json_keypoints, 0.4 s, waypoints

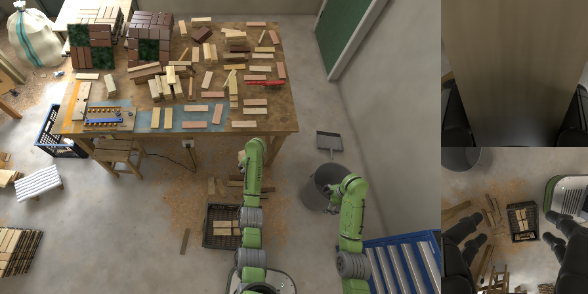R 559 -148 932, 0 0 -100, -100 0 0, 90, tips 18 -53 147, 18 53 147, -18 53 147, -18 -53 147. L 659 263 899, 0 0 -100, -58 81 0, 43, tips 18 29 145, 18 -30 146, -18 -31 146, -18 29 146. Base. Camera 163 334 2091, 44 8 -89, 20 -98 2
{"right": {"points": [560.0, -148.6, 1052.2, 614.4, -148.4, 932.0, 504.6, -148.4, 932.5], "thumb": [18.4, -53.1, 146.9], "index": [18.4, 52.7, 146.8], "middle": [-18.4, 52.7, 146.8], "ring": [-18.4, -52.7, 146.8]}, "left": {"points": [659.6, 263.4, 1019.1, 641.1, 289.0, 899.1, 677.8, 237.5, 899.1], "thumb": [17.9, 28.9, 145.4], "index": [18.4, -30.3, 146.0], "middle": [-18.4, -30.8, 146.1], "ring": [-18.4, 28.6, 145.8]}, "base": [0.0, 0.0, 0.000]}

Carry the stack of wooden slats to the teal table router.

{"right": {"points": [559.7, -148.2, 1052.6, 614.2, -148.0, 932.4, 504.3, -148.0, 932.9], "thumb": [18.4, -53.5, 146.9], "index": [18.4, 53.5, 146.8], "middle": [-18.4, 53.5, 146.8], "ring": [-18.4, -53.5, 146.8]}, "left": {"points": [659.4, 263.8, 1020.7, 645.2, 283.5, 900.7, 673.5, 243.8, 900.7], "thumb": [17.9, 0.9, 134.3], "index": [19.4, 6.6, 132.0], "middle": [-17.4, 8.2, 130.1], "ring": [-17.4, -6.4, 130.8]}, "base": [-6.1, 16.7, -0.004]}
